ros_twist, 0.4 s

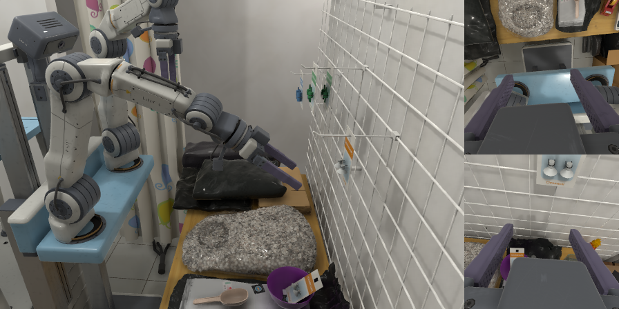R 836 -233 518, 81 1 -59, 2 -100 0, 80. L 506 41 633, 0 0 -100, 0 -100 0, 80. Camera 738 -932 918, -5 89 -45, 100 6 0

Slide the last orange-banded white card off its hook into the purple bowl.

right_twist: {linear: {x: 0.006, y: -0.032, z: 0.172}, angular: {x: 0.00, y: -0.33, z: -0.03}}
right_gripper: {position: 0.080}
left_twist: {linear: {x: 0.000, y: 0.000, z: 0.000}, angular: {x: 0.00, y: 0.00, z: 0.00}}
left_gripper: {position: 0.080}
